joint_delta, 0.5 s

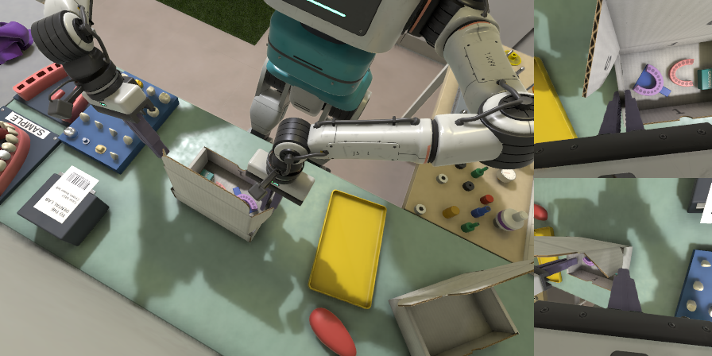R joints 95 47 -93 87 -67 75 -141, 520 -164 963, 1 43 -90, -2 -90 -43, 0. L joints 104 24 -116 100 92 -66 74, 478 90 866, 14 0 -99, -1 -100 0, 8. Torso joints 342. Camera 705 143 1541, -39 -13 -91, -49 87 9

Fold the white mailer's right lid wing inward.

R516443480516501464564500 L495499496500495505499492 T497
